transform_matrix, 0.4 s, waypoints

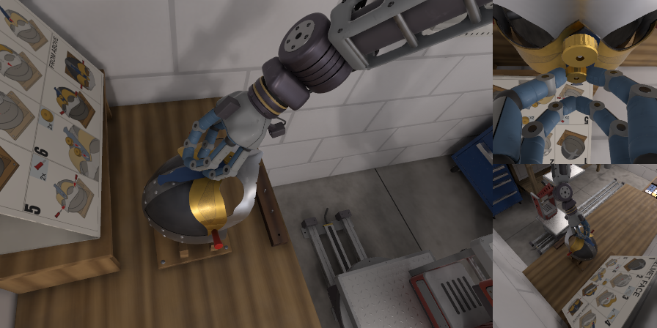R 765 -367 274, 62 4 -79, -6 100 0, 17, tips 18 -14 146, 18 18 145, -18 5 145, -18 -3 146. Base. Camera 821 -94 702, -26 -48 -83, -95 26 15
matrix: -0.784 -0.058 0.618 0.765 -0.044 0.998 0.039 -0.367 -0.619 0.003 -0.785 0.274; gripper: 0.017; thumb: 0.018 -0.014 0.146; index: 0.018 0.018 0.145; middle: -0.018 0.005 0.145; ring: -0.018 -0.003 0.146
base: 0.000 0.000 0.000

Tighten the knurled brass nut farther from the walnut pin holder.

matrix: -0.783 0.109 0.612 0.764 0.088 0.994 -0.064 -0.369 -0.615 0.004 -0.788 0.275; gripper: 0.002; thumb: 0.019 0.020 0.124; index: 0.017 -0.028 0.115; middle: -0.018 -0.039 0.107; ring: -0.018 0.042 0.105
